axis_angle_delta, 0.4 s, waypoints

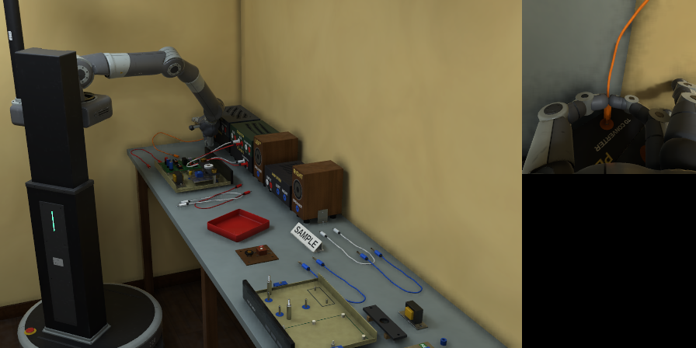R 811 -159 839, 54 45 -71, 50 52 70, 0, tips 0 -13 159, 30 109 169, 0 8 161, -30 110 168. Base. Camera -2004 -1589 1860, 87 35 -36, 37 -93 0

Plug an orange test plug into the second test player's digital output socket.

position: -0.2 -0.6 0.9; rotation: -0.63 -0.67 -0.39 2.1; thumb: 0.0 0.2 -0.1; index: 0.0 -0.1 0.0; middle: 0.0 -0.4 -0.2; ring: 0.0 -0.1 0.1
base: 0.0 0.0 0.0
